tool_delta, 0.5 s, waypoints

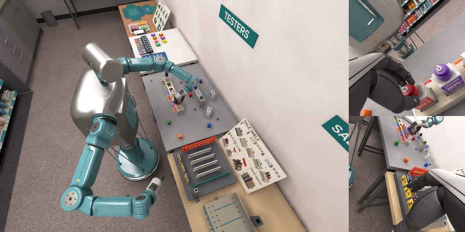R -116 926 166, 0 100 0, 42 0 91, 96, tips 15 -12 123, 21 106 124, 4 106 125. L 19 1014 829, -2 100 1, 92 1 40, 22, tips 15 -27 124, 24 -62 125, 6 -64 125. Base. Camera 1114, -2 83 56, 100 2 0

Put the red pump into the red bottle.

R500500500500500500500 L500500500501499420515t500506500i500491500m500493500
